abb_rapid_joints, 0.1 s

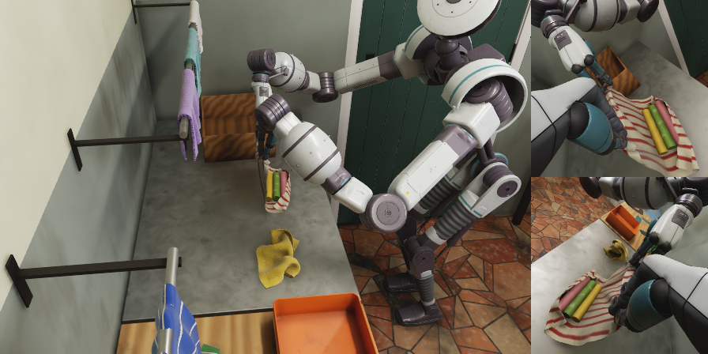R joints 81 27 -34 97 78 -93 -43, 745 -67 1023, 14 0 -99, 0 100 0, 0, tips 17 50 153, 33 57 153, 5 66 155. L joints 81 29 -32 97 79 -94 -44, 747 96 1024, 13 0 -99, -1 100 0, 0, tips 20 -48 154, 26 -60 154, 5 -61 155. Torso joints 438. Base. Camera 867 1406 1913, -7 -79 -60, -100 9 -1
T_ROB_R: MoveAbsJ [81.1,27.4,-34.3,97.1,77.8,-93.1,-42.8], vmax, fine, tool0;
T_ROB_R: g_MoveTo 0.0;
T_ROB_R: Set_thumb [16.5,49.9,153.1];
T_ROB_R: Set_index [32.6,57.4,153.2];
T_ROB_R: Set_middle [4.9,65.7,155.4];
T_ROB_L: MoveAbsJ [80.6,29.0,-32.4,96.5,79.0,-94.5,-44.1], vmax, fine, tool0;
T_ROB_L: g_MoveTo 0.0;
T_ROB_L: Set_thumb [19.6,-48.0,154.1];
T_ROB_L: Set_index [26.2,-59.9,153.6];
T_ROB_L: Set_middle [5.1,-60.8,154.8];
Set_torso [438.2];
Set_base [0.0,0.0,0.0];

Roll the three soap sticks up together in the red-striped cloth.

T_ROB_R: MoveAbsJ [81.2,27.2,-34.4,96.7,77.7,-93.0,-43.1], vmax, fine, tool0;
T_ROB_R: g_MoveTo 0.2;
T_ROB_R: Set_thumb [24.4,76.1,143.0];
T_ROB_R: Set_index [28.8,45.2,147.6];
T_ROB_R: Set_middle [6.5,55.1,150.2];
T_ROB_L: MoveAbsJ [80.7,28.9,-32.5,96.1,78.9,-94.4,-44.4], vmax, fine, tool0;
T_ROB_L: Set_thumb [24.2,-75.8,143.2];
T_ROB_L: Set_index [29.0,-44.3,146.8];
T_ROB_L: Set_middle [6.6,-52.7,150.5];
Set_base [0.2,-0.2,0.0];
